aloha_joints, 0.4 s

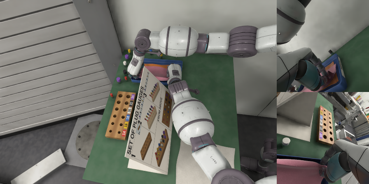R joints 67 11 -25 39 40 -70 -67, 926 -215 58, 12 -33 -94, 41 88 -25, 0, tips 22 51 151, 30 69 154, 6 65 153. L joints 70 16 -86 76 70 -16 -21, 729 -234 56, 31 -33 -89, -24 88 -41, 0, tips 22 -50 152, 30 -68 154, 6 -65 152. Torso joints 555. Base. Camera 596 404 945, 27 -47 -84, -94 -30 -14
[1.221, 0.288, -1.507, 1.334, 1.224, -0.286, -0.360, 0.00, 0.022, -0.050, 0.152, 0.030, -0.068, 0.154, 0.006, -0.065, 0.152, 1.173, 0.189, -0.436, 0.679, 0.705, -1.227, -1.173, 0.00, 0.022, 0.051, 0.151, 0.030, 0.069, 0.154, 0.006, 0.065, 0.153, 0.555, 0.000, 0.000, 0.000]

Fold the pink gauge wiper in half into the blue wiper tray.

[1.222, 0.296, -1.515, 1.335, 1.258, -0.274, -0.384, 0.00, 0.023, -0.063, 0.147, 0.029, -0.058, 0.150, 0.006, -0.063, 0.151, 1.164, 0.186, -0.440, 0.694, 0.697, -1.221, -1.162, 0.00, 0.023, 0.064, 0.146, 0.029, 0.058, 0.150, 0.006, 0.064, 0.152, 0.555, 0.000, 0.000, 0.000]
